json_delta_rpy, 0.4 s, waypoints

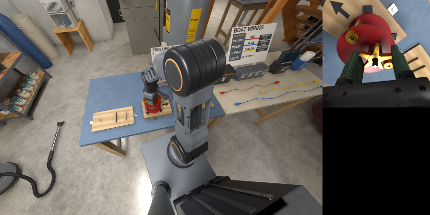R 407 40 973, 0 0 -100, -73 69 0, 51. Base. Head -22 58. Camera 4 141 1536, 49 -20 -85, -37 -93 0

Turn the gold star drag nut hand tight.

{"arm": {"position": {"x": 1.9, "y": 1.0, "z": -0.1}, "rotation": {"roll": -0.1, "pitch": 0.5, "yaw": -50.6}, "grip": 0.44}}
